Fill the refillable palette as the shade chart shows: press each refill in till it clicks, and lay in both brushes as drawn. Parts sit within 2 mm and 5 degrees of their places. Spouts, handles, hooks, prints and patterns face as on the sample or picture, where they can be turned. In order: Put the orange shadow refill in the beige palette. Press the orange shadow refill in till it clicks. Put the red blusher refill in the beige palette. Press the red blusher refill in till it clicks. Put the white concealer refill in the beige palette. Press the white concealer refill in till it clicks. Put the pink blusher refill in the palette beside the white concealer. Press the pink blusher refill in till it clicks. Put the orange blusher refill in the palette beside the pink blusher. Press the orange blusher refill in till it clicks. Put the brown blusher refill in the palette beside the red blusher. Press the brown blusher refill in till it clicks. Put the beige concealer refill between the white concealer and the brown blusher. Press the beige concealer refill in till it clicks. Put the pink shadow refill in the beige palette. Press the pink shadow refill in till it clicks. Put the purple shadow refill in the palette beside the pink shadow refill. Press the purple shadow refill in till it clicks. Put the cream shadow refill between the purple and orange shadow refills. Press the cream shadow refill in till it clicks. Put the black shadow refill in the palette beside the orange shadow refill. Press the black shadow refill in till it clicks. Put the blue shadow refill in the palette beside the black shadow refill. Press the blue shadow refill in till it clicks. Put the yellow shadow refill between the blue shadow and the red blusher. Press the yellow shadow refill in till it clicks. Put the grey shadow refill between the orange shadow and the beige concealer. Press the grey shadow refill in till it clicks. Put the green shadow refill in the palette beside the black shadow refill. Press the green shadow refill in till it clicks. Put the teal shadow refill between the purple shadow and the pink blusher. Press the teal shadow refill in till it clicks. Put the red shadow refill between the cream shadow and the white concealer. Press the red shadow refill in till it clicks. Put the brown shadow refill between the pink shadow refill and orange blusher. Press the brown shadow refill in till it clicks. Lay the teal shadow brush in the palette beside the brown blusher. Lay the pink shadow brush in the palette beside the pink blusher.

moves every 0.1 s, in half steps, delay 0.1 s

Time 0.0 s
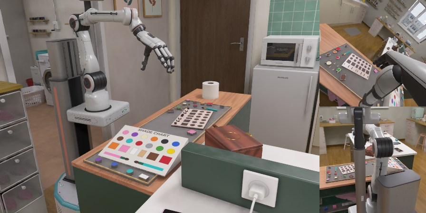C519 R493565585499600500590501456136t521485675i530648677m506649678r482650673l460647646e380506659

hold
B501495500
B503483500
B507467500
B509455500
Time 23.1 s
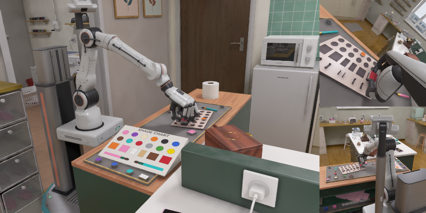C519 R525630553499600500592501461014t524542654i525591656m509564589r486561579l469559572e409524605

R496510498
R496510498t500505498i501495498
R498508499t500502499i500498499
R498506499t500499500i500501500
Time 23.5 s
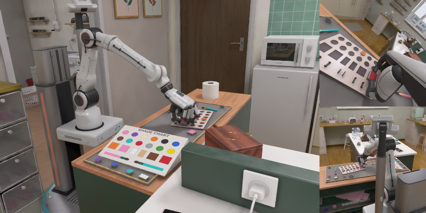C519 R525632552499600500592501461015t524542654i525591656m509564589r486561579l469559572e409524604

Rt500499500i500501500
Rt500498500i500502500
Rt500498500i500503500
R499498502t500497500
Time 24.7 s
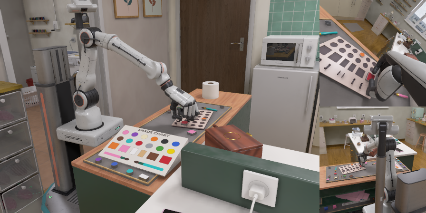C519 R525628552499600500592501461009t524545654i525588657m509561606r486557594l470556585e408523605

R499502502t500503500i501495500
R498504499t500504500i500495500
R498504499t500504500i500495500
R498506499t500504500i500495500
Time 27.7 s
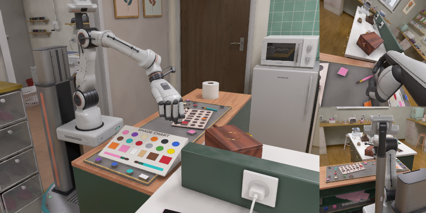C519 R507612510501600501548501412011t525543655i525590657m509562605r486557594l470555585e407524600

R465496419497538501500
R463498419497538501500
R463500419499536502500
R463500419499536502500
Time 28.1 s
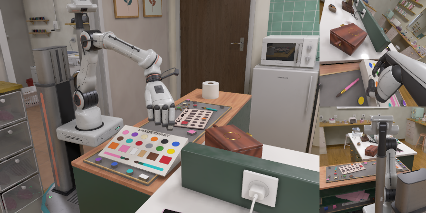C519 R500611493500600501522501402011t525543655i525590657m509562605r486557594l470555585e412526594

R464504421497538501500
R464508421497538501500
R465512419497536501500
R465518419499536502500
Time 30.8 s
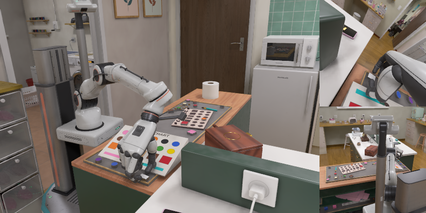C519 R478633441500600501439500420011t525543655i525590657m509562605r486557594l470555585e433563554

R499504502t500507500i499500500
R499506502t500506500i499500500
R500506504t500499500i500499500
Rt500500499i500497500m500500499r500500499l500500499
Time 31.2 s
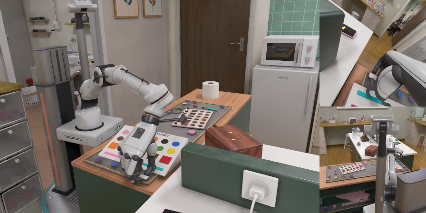C519 R478634441500600500438500421007t524547655i525590656m509562605r486557594l470555585e433564554

Rt501501498i501495499m500500496r500500496l500501497
Rm500500495l501500496
Rt500502499m500500495r500500496l501501496
Ri500497499m500500496r500501497l500501497
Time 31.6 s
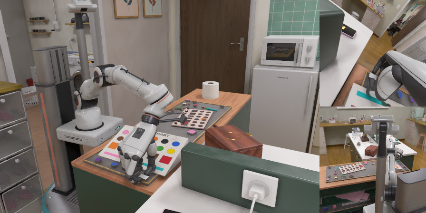C519 R478634441500600500438500421007t525547654i525589656m509562602r486557590l470556582e433564554

Rr500501497
Rm500500498l500500498
hold
hold
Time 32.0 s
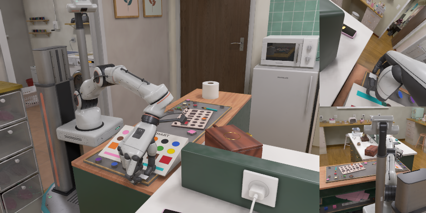C519 R478634441500600500439500421007t525547654i525589656m509562597r486558587l469557578e433564554

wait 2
R500496504r499501499
R501486507
R504468515
R510452527500498500500t500502500i500498500m500501499
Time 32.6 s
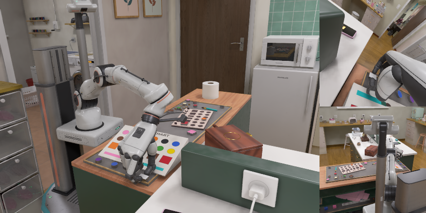C519 R478634441500600501438500421005t525548654i525587655m509562597r486559586l469557578e433564554

R517442548t500503499i500497499m500501498r500500499l501501499
R524442567500496500500t500504499i500496499m500501497r500501498l501501498
R530446578t501505499i501495499m500500497r500501497l500501498
R531456583500496500500t501505498m500500497r500501497l500501498
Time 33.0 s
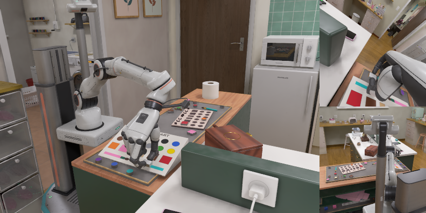C519 R482623451500600500440500420004t524549654i525586655m509563595r486559585l470558577e432555561

R533466584502494501500t501506498i501494498m500501497r500501497l500501498
R533472584t501507497i501493497m500501497r500501497l500501498
R534476587502496501500r500501497l500501498
R533482584502496501500m500500498
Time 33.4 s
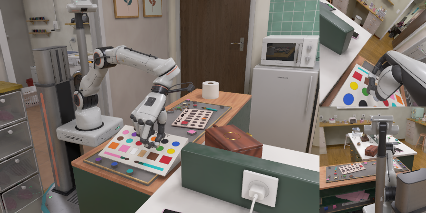C519 R489615469500600500443500418004t525549654i525585656m509564591r486560581l469559574e431545572

R531486583502496501500
R531492583502496501500
R533496584502494501500
R533498584
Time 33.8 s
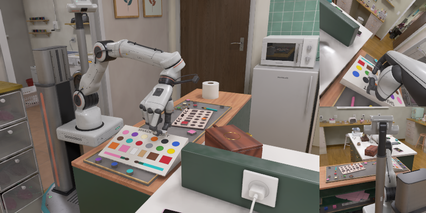C519 R497612487499600499445499416004t525549654i525585656m509564589r486560580l468560573e430539582

R531500583503496499500
R531502583503494499500
R534504582
R534506582502496501500
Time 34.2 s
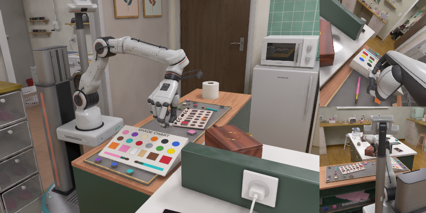C519 R505612507500600500449499414004t525549654i525585656m509564589r486560580l468560573e429534592

R532514582502496501500
R531520583502496501500
R531526583503494499500
R532528582501494498500
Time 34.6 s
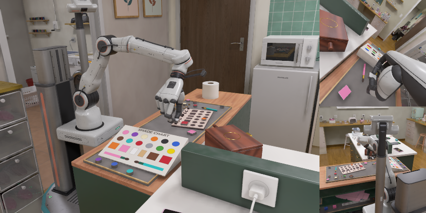C519 R512615523499600499451499413004t525549654i525585656m509564589r486560580l468560573e431534597

R532528582501496498500
R534530582503496499500
R532528582502496501500
R532526582502494501500
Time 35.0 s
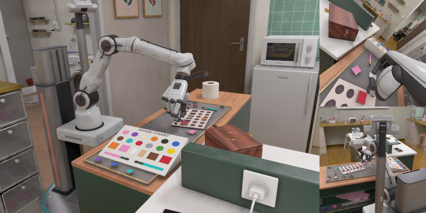C519 R519622541500600499454499411004t525549654i525585656m509564589r486560580l468560573e433534602

R532520582
R532514582503496499500
R532508582503494499500
R530504581
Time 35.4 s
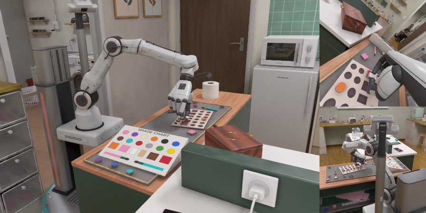C519 R528627562499600499458499409004t525549654i525585656m509564589r486560580l468560573e439537609

R530498578501496498500
R528500573503496499500
R519506553503496499500
R511512529
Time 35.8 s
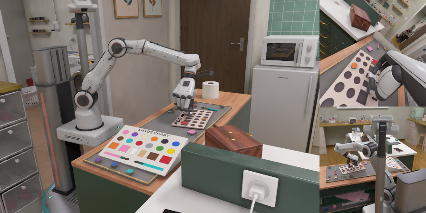C519 R534627577499600499460499408004t525549654i525585656m509564589r486560580l468560573e442539614

R505508513
hold
hold
hold
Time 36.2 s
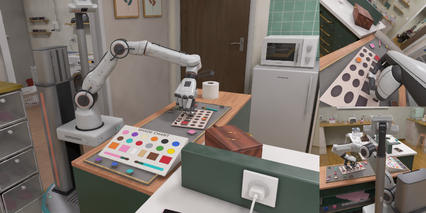C519 R536629581499600500461500408004t525549654i525585656m509564589r486560580l468560573e443540615

hold
hold
R495498496
hold
hold
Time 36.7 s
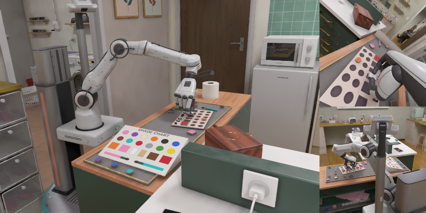C519 R535629581499600500461500408004t525549654i525585656m509564589r486560580l468560573e443540615

hold
R498502499500504500500
R497506496500510500500
R497510496500510500500
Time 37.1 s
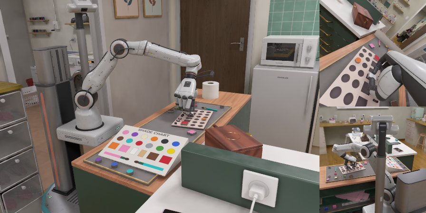C519 R535630581499600500459500409004t525549654i525585656m509564589r486560580l468560573e444540615

R498510499500508500500t501505498i501495498
R498506499t500502499i500498499
R498504499t500499500i500501500
Rt500499500i500502500
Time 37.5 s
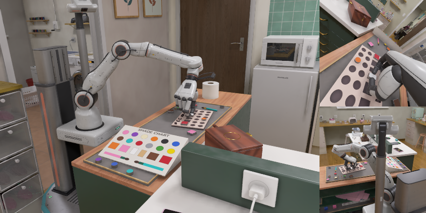C519 R535632580499600500455500411005t525548654i525585656m509564589r486560580l468560573e446542615

Rt500498500i500503500
Rt500498500
Rt500498500
R496486498
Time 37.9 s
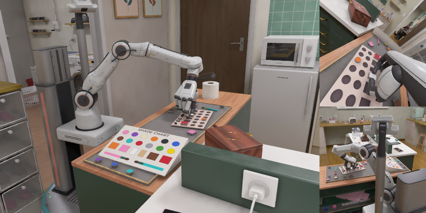C519 R535632580499600500455500411009t525546654i525588656m509564589r486560580l468560573e446542615

R496476498t500504500i500498501m500498516r500497514l502496512
R498478499t500506500i500496501
R498486499
R497492501i501495500m500501504
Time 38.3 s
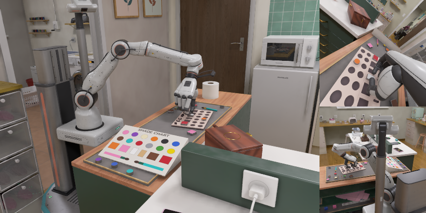C519 R535629580499600500455500411002t525550654i525586657m509561603r486557592l470555584e445541615

Rt500502500i501495500
Rt500502500i501495500
R498500499t500503500i500495500
R498502499t500503500i500495500
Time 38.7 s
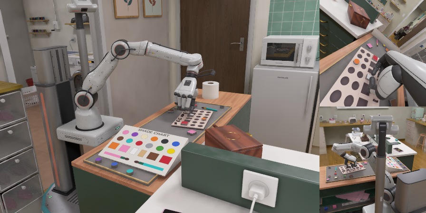C519 R535628581499600500455500411000t525552654i526580657m509562605r486557594l470555585e445541615

R496502498t500503500i500495500
R496504498t500504500i501496500
R498504499t500504500
R498508499t500504500i500498499
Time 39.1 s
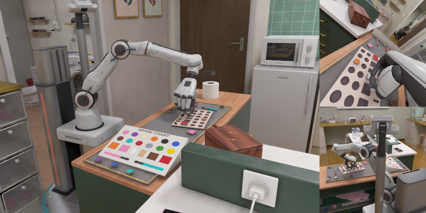C519 R535629580499600500455500411000t525556655i527575657m509562605r486557594l470556585e445541615

R498512499t500501499i500496498m500500499r500500499l500500499
R496516500t500501498m500500496r500500497l500501497
R496520500t500502498i500496498m500500495r500500496l500500496
R497524501t501506498i501494498m500500495r500500496l501500496
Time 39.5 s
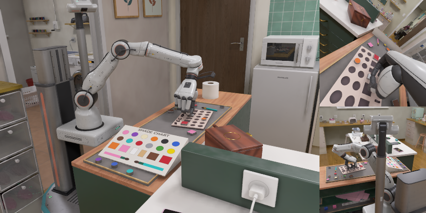C519 R535631580500600500455500411000t524556653i527574655m509562602r486557591l470556582e445541614

R499528502t501507498i501493498m500500495r500500496l501501496
R499528502m500500496r500500496
Rm500500496r500501496l501501497
Rm500500496r500501496l500501497
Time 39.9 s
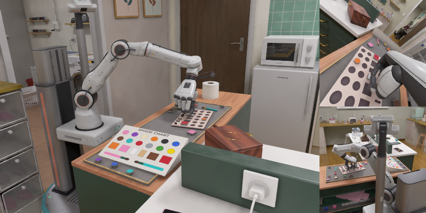C519 R535631580501600499454500411000t524557653i527573654m509562597r486557587l470557578e445541615

hold
Rm500500496r499501496l500501497
R499520502m500500496l500501497
R499512502i501494499
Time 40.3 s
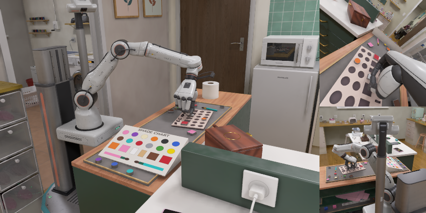C519 R535631580501600499454500411000t525557653i527573654m510562592r486559582l470558574e445541615

R497500501t501500500i500501500m500500502r500500502l501499501
R497488501t500488501i498514501m500497506r501497505l501498505
R498484495500496500500t499481503i497522501m499499510r500499508l501498510
R496484485500490500500t499482501r500499506l501498508
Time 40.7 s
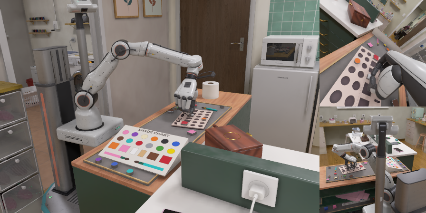C519 R535630580500600500455500411000t525551654i526581655m510560595r486557585l470557577e445542615

R493490468500480500500t499489500i498511501m499501508r500499505l500499505
R493496455500472500500m500501506r500500503l500500502
R492496447500468500500r500500503l500500502
R491498445501468498500
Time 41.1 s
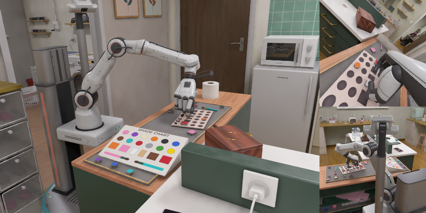C519 R534628573499600500470500405021t523537654i524597657m509561605r486556591l470556584e441538613

R491498445499466497500r500501502
R491496445498466499500
R491496445498466499500
R492496443499466497500
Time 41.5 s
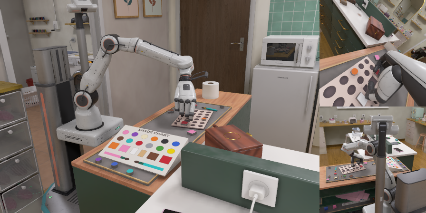C519 R533628561499600500496500400022t523536654i524597657m509562605r486557594l470556585e433533609

R492498443499466497500
R492498443499466497500
R491498445499466497500
R492496443498466499500
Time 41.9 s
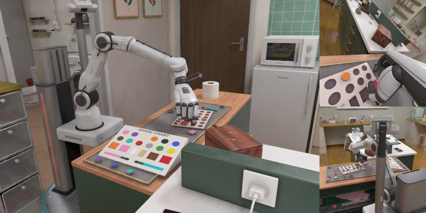C519 R532629549499600501522501402022t523536654i524597657m509562605r486557594l470556585e426530606

R492496443498466499500
R491498445501466498500
R492498447501468498500
R493498450499470497500
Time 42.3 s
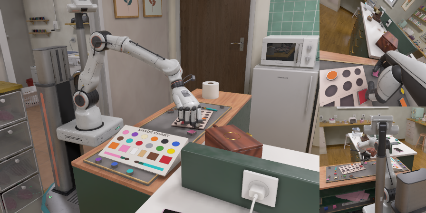C519 R530629537499600501547502411022t523536654i524597657m509562605r486557594l470556585e422528602

R494500462497478496500
R496500476499488497500
R498498490499494497500
R497498496
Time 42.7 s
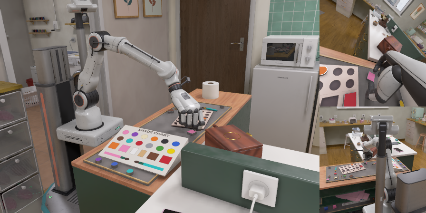C519 R530629529499600501559501419022t523536654i524597657m509562605r486557594l470556585e420528598

hold
hold
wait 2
R499498502
R500500504
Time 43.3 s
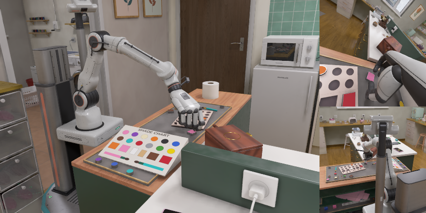C519 R530629529500600500559500419022t523536654i524597657m509562605r486557594l470556585e420528598

hold
hold
hold
R499506497500496500500
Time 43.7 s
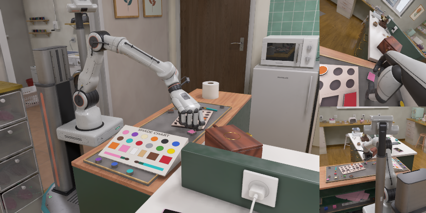C519 R530629530500600500559500419022t523536654i524597657m509562605r486557594l470556585e420528599

R502516496500492500500
R504522495500490500500
R504520495500490500500
R501514498
